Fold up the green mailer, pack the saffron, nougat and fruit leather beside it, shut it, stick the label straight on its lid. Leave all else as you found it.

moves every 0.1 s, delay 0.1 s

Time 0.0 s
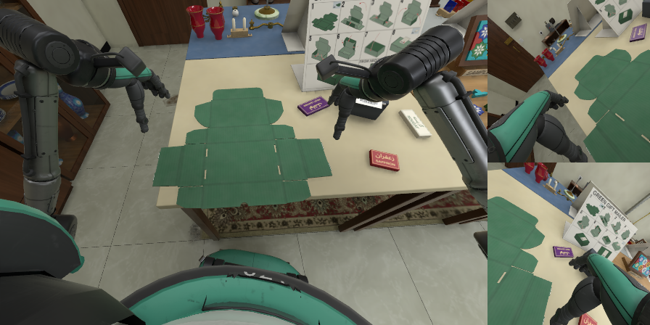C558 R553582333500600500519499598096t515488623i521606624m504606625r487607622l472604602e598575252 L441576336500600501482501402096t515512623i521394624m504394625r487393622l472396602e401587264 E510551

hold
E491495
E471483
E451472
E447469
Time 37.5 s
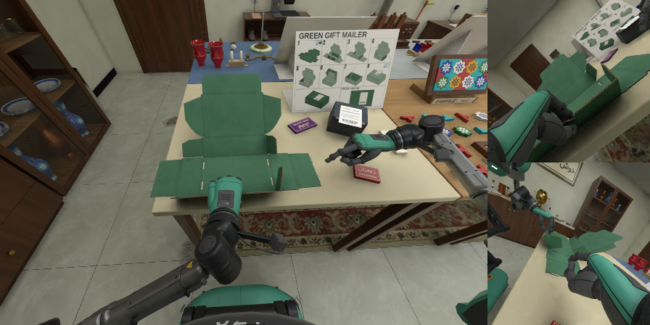C551 R576610335455588485412459523000t533578594i529610621m506540564r490537559l478538554e605573260 L490611313497588548496548412001t515463625i521447626m504448625r487449622l472447609e415601234 E497543

R501509499 L498487510487502500500t503474488i498515493m501504496
R502513499 L498482513484503500500t504467483i498519491m501507496
R503514498500501500500 L497481513484504500500t504469484r501506497
R503513498 L497482513483504500500i500520490r502507497
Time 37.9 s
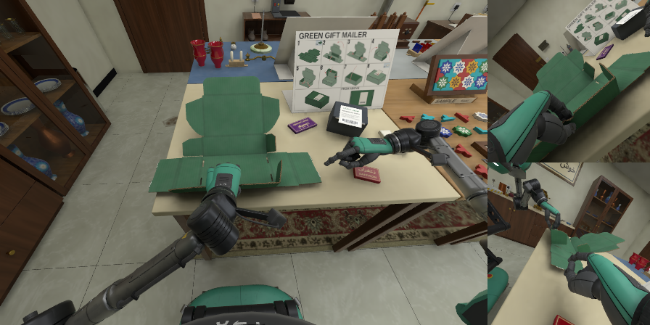C551 R576616334455588485412459523000t533578594i529610621m506540564r490537559l478538554e604574260 L489604318499597526491526404000t516460623i521447625m505449624r487451622l472450609e420601242 E497543

R502513498500501499500 L498482513483503499500
R502513498 L498482513483503499500e519493533
R502513498500501500500 L497482513484503500500r501505497e514488537
R502512498 L497482513484503500500e510484539
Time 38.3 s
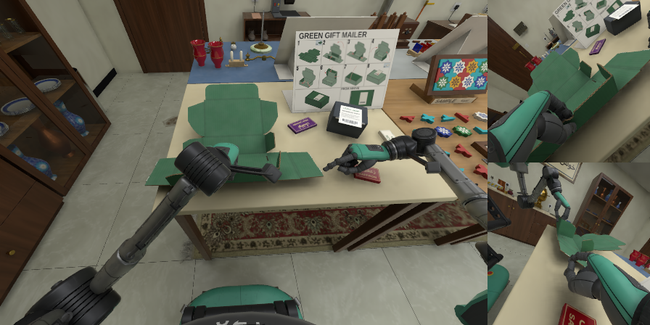C551 R577621334455588485412459524000t533578594i529610621m506540564r490537559l478538554e603575259 L488597323500600501487501401000t516460623i520447625m505449624r488452622l472450609e428598256 E497543

R501512498500501500500 L498483513484503500500e507480537
R492508498 L499488509489502500500e504485525
R481503498 L499494503495501500500
R474500498
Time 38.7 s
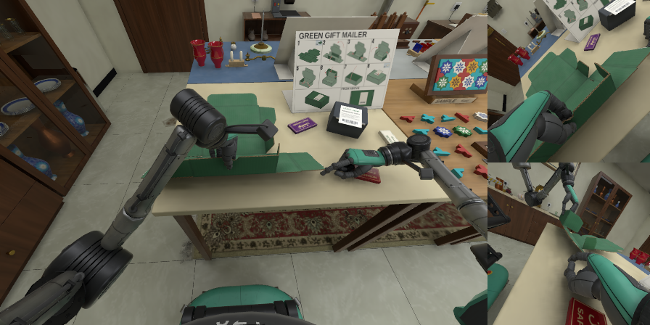C551 R574624333455588485412459525000t533578594i529610621m506540564r490537559l478538554e602577258 L488593325500599488485488402000t516460623i520447625m505449623r488453621l472450609e430593266 E497543

R474499498 L500500499501500500500
R482499499502501503500 L500510494507500500500
R491499500504501507500 L500522487514500501500
R496498500504501509500 L500529483519499501500t502470485m500504498r500503498
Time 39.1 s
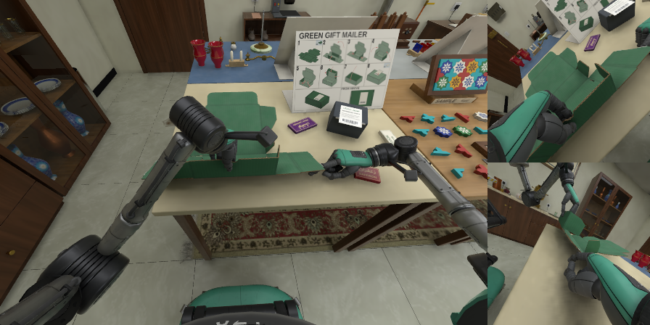C551 R565624333450586489415453524000t533578594i529610621m506540564r490537559l478538554e601580255 L488599322499600501485501401000t516460623i520447625m505449623r488453621l472450609e426595260 E497543

R498498499504501509500 L501530482520500500500
R498498499504501508500 L501530482519500500500
R497498500504501508500 L501530483519500501500
R493485500503501506500 L501520488513500501500
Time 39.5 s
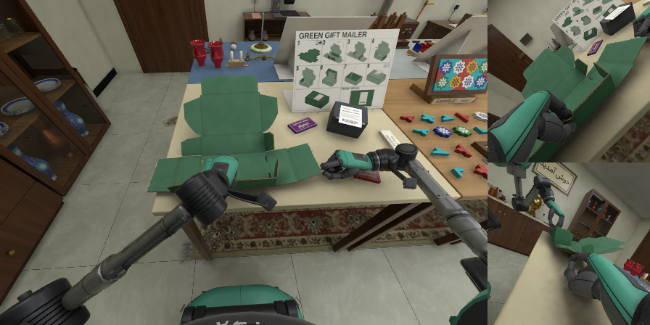C551 R564623333441580494421443522000t533578594i529609621m506540564r490537559l478538554e600582255 L488610317499596527485526405000t516460623i520447625m505449624r487453621l472450609e414599243 E497543

R488469499i500501500e510495491 L501508495
R480459499500500497500 L500504499
R471458499498500493500
R464463498497500492500
